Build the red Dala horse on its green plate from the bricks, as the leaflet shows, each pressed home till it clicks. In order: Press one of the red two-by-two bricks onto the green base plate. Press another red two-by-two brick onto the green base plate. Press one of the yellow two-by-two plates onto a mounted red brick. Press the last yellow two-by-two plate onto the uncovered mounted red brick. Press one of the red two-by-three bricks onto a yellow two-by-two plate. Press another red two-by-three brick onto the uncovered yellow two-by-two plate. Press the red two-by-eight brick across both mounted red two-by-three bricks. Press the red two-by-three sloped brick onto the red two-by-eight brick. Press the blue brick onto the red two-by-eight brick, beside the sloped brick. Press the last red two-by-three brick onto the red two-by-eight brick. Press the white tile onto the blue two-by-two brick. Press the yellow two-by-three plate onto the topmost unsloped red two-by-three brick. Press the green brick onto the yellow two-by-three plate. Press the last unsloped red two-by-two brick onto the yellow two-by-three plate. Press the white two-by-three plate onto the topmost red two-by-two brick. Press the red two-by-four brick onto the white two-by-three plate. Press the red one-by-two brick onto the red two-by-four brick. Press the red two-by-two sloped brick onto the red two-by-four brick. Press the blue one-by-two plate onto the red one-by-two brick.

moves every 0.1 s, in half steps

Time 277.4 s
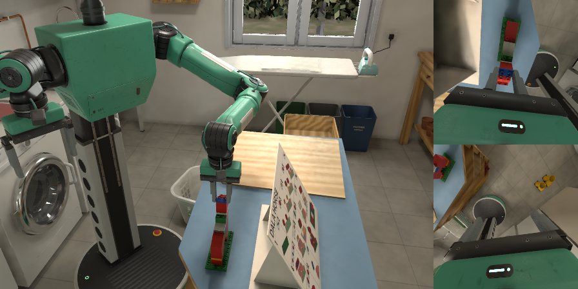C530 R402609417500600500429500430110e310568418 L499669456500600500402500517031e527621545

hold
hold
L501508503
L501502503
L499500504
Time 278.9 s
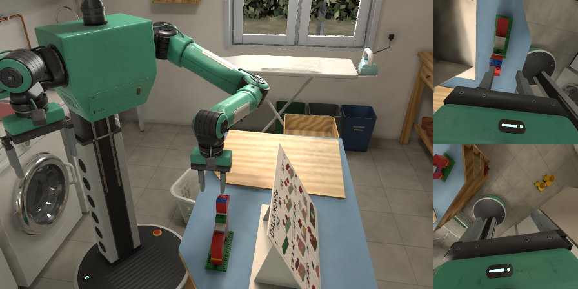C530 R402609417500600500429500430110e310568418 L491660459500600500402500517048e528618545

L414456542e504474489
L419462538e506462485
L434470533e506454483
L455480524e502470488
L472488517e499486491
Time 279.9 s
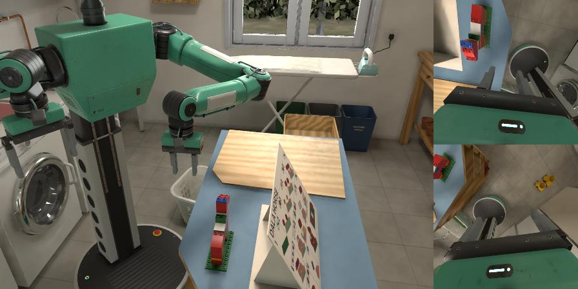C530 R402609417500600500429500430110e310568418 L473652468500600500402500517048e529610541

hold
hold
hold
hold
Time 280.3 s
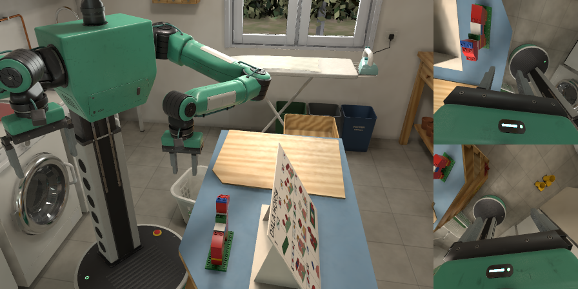C530 R402609417500600500429500430110e310568418 L473652468500600500402500518048e529610541

hold
hold
hold
hold
hold
hold
hold
L499498504
done
